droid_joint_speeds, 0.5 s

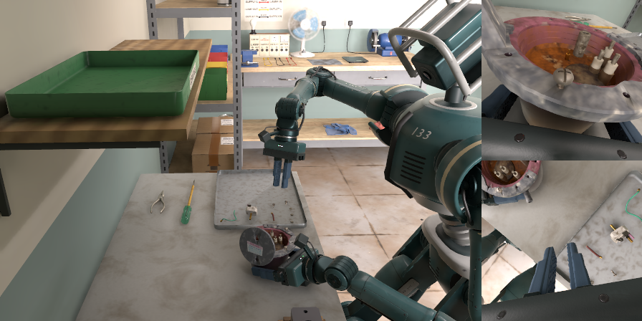R joints 104 55 -100 122 -83 71 16, 401 -154 156, 12 25 -96, 77 -63 -7, 16. L joints 1 25 -34 116 -154 28 -4, 451 26 22, 70 -65 -29, -68 -74 1, 97. Torso joints 351. Base. Camera 568 956 703, -5 -92 -39, -100 5 -1

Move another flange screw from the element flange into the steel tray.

[0.08, -1.03, -0.01, -0.54, 0.21, 0.34, 0.93, 0.86, 0.00, 0.00, 0.00, 0.00, 0.00, 0.00, 0.00, 0.21, 0.000, 0.000, 0.000, 0.000]
